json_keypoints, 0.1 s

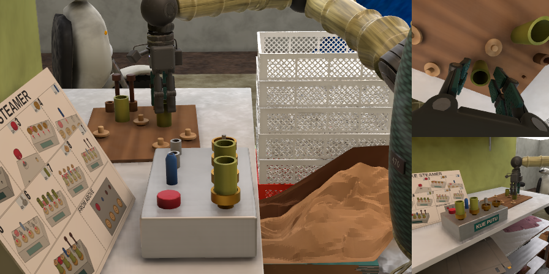R 590 -493 69, 0 0 -100, 4 -100 0, 51. Camera 732 1112 581, -14 -92 -35, -99 16 -2
{"arm": {"points": [590.7, -492.1, 188.8, 589.0, -457.1, 68.6, 591.8, -528.1, 69.0]}}

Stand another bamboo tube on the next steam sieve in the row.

{"arm": {"points": [590.6, -492.2, 181.7, 588.9, -457.2, 61.6, 591.7, -528.2, 61.9]}}
